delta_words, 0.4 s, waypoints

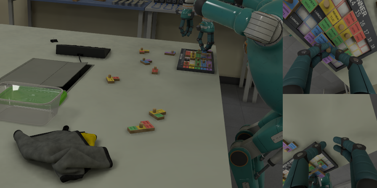R 287 451 2204, 1 100 0, 67 0 75, 16, tips 0 -17 145, 12 16 147, -12 16 147. L 373 482 2007, 0 100 0, -65 0 76, 2, tips 0 10 146, 12 -10 147, -12 -9 147. Base. Camera 539, 2 36 93, 100 -7 0

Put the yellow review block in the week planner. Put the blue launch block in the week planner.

R right 0 open 1t500500500i500501500m500500500 L down 2 away 4 tipaway 0 close 2t500498499i500502499m500502500 B500500500
